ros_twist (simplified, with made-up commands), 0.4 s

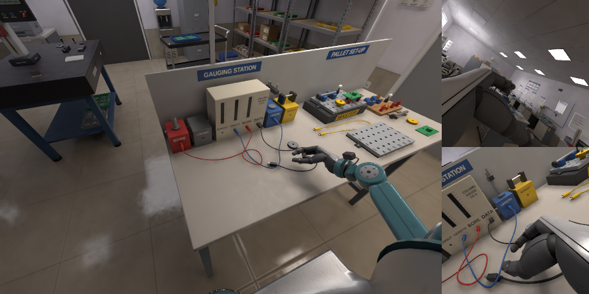R 424 -461 62, 56 72 -41, 75 -65 -13, 11, tips 15 28 125, 15 66 126, 6 43 75. L 142 417 633, 99 12 -4, 10 -92 -37, 96, tips 15 12 123, 21 -106 124, 4 -106 125. Base. Head -22 45. Camera 134 -31 543, 66 -27 -71, -38 -93 0

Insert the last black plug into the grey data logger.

right_twist: {linear: {x: -0.034, y: 0.005, z: -0.014}, angular: {x: -0.29, y: -0.09, z: 0.20}}
right_gripper: {position: 0.012}
right_thumb: {thumb_x: 0.000, thumb_y: 0.000, thumb_z: 0.000}
right_index: {index_x: 0.000, index_y: 0.000, index_z: 0.000}
right_middle: {middle_x: 0.000, middle_y: 0.000, middle_z: 0.000}
left_twist: {linear: {x: 0.000, y: 0.000, z: 0.000}, angular: {x: 0.00, y: 0.00, z: 0.00}}
left_gripper: {position: 0.096}
left_thumb: {thumb_x: 0.000, thumb_y: 0.000, thumb_z: 0.000}
left_index: {index_x: 0.000, index_y: 0.000, index_z: 0.000}
left_middle: {middle_x: 0.000, middle_y: 0.000, middle_z: 0.000}
cmd_vel: {linear: {x: 0.000, y: 0.000}, angular: {z: 0.000}}
head: {pan: 0.00, tilt: 0.00}
